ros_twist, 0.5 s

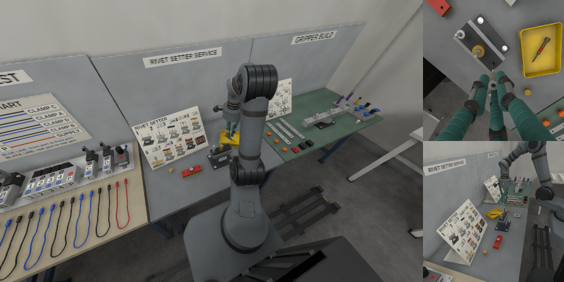R 490 -185 229, 0 -1 -100, 100 1 0, 16. Camera 11 138 823, 60 -26 -75, -40 -92 0

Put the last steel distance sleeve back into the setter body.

twist: {linear: {x: -0.002, y: 0.001, z: -0.044}, angular: {x: 0.00, y: 0.00, z: 0.00}}
gripper: {position: 0.008}
